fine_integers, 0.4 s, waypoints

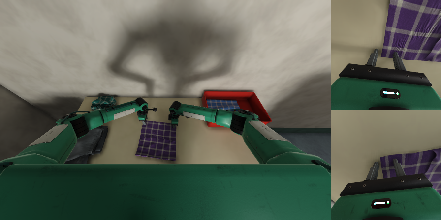R 556 -67 17, -3 0 -100, -100 3 3, 44. L 588 164 16, -4 0 -100, -99 13 4, 44. Base. Head 0 54. Camera 129 0 816, 58 0 -82, 0 -100 0
55645,-6711,1710,21770,-22344,-373,4414,58776,16415,1649,20540,-23376,-421,4421,0,0,0,7,9508

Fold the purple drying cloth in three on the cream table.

55645,-6711,1110,21771,-22344,-368,4414,58576,16615,1049,20545,-23374,-414,4421,-6,67,4,-17,9516
